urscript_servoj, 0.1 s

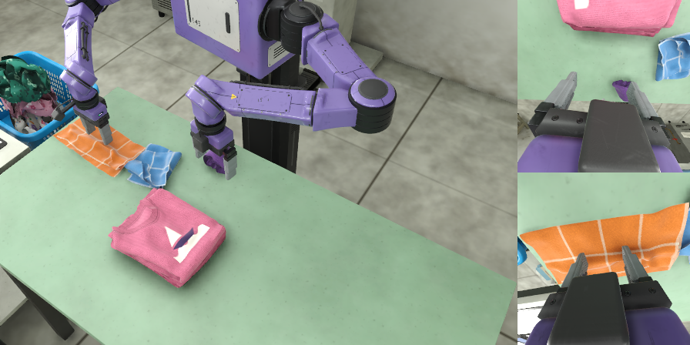R joints 47 52 112 111 -85 -106 -97, 438 -199 829, 0 0 -100, -9 100 0, 65. L joints 87 72 88 134 -61 -106 94, 368 232 962, 0 0 -100, -2 -100 0, 94. Torso joints 782. Base. Camera 878 828 1835, -48 -43 -76, -66 75 0
servoj([0.8217, 0.9018, 1.9603, 1.9400, -1.4840, -1.8418, -1.6878]) # right
rq_move(77) # right
servoj([1.5148, 1.2612, 1.5385, 2.3447, -1.0576, -1.8443, 1.6454]) # left
rq_move(0) # left
set_torso([0.782])
set_base([0.000, 0.000, 0.0000])

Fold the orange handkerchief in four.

servoj([0.8063, 0.8937, 1.9484, 1.9241, -1.5171, -1.8121, -1.7066]) # right
set_base([0.000, 0.000, 0.0001])
